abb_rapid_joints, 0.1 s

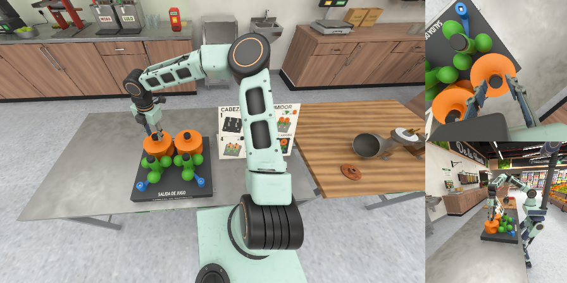R joints 8 55 70 94 -57 63 -76, 471 347 143, 7 13 -99, 47 87 15, 52. Torso joints 372. Base. Camera -6 125 671, 60 -8 -80, -13 -99 0
MoveAbsJ [7.7,55.1,70.2,94.4,-56.6,62.7,-76.3], vmax, fine, tool0;
g_MoveTo 51.8;
Set_torso [372.4];
Set_base [0.0,0.0,0.0];

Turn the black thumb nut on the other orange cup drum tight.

MoveAbsJ [4.7,58.9,71.9,89.3,-58.6,70.9,-94.2], vmax, fine, tool0;
Set_torso [373.5];
Set_base [-0.1,0.0,0.0];
